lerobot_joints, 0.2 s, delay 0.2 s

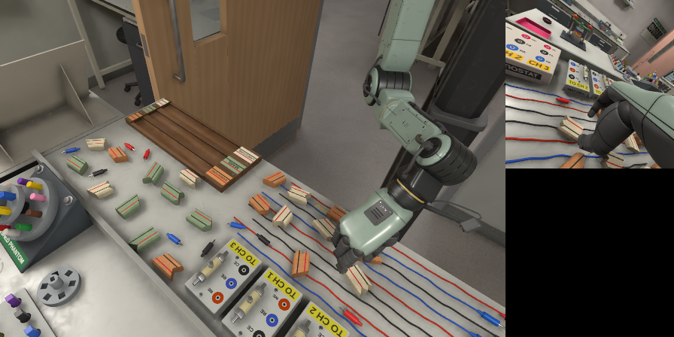R joints -115 4 103 -32 -87 57, -32 480 62, 0 0 -100, 59 80 0, 25, tips 20 25 148, 20 87 150, 8 53 90, -13 48 80. Torso joints 817. Base. Camera 26 851 637, 32 -62 -72, -87 -49 3
{"j1.pos": -114.6, "j2.pos": 4.2, "j3.pos": 102.7, "j4.pos": -31.8, "j5.pos": -87.1, "j6.pos": 57.2, "grip.pos": 22, "thumb_x.pos": 19.6, "thumb_y.pos": 25.4, "thumb_z.pos": 148.4, "index_x.pos": 20.0, "index_y.pos": 87.0, "index_z.pos": 149.9, "middle_x.pos": 7.9, "middle_y.pos": 52.5, "middle_z.pos": 89.5, "ring_x.pos": -13.4, "ring_y.pos": 48.4, "ring_z.pos": 79.8, "t1.pos": 816.7, "forward.pos": 0.0, "left.pos": 0.0, "turn_left.pos": 0.0}

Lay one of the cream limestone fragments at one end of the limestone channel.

{"j1.pos": -116.0, "j2.pos": 5.5, "j3.pos": 101.5, "j4.pos": -32.2, "j5.pos": -88.4, "j6.pos": 57.9, "grip.pos": 22, "thumb_x.pos": 19.8, "thumb_y.pos": 25.4, "thumb_z.pos": 148.4, "index_x.pos": 20.1, "index_y.pos": 87.5, "index_z.pos": 149.3, "middle_x.pos": 7.8, "middle_y.pos": 52.6, "middle_z.pos": 89.6, "ring_x.pos": -13.4, "ring_y.pos": 49.1, "ring_z.pos": 80.0, "t1.pos": 816.7, "forward.pos": -0.1, "left.pos": 0.0, "turn_left.pos": 0.0}
